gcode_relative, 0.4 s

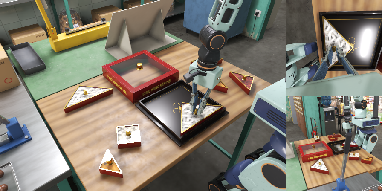R 265 214 71, -2 6 -100, 94 34 1, 15. Camera -163 701 656, 66 -39 -64, -52 -85 -2

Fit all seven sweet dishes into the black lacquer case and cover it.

G91 G1 X0.2 Y0.0 Z-3.0 A0.0 B0.0 C0.0 S0.0
